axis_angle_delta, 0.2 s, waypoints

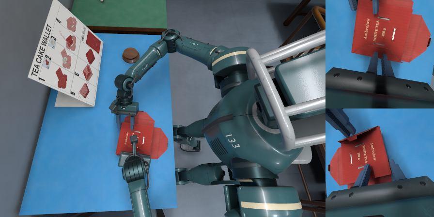R 465 -62 41, 1 65 -76, 99 -12 -9, 50. L 413 64 58, 9 -35 -93, -98 11 -14, 11. Base. Camera 346 161 798, -6 -39 -92, -100 -1 7

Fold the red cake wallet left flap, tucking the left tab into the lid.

right position: -0.1 0.0 -0.8; rotation: -0.97 -0.19 0.14 0.7; gripper: 5.0
left position: 0.0 -0.4 -0.8; rotation: 0.03 1.00 0.00 2.1
base: 0.0 0.0 0.0
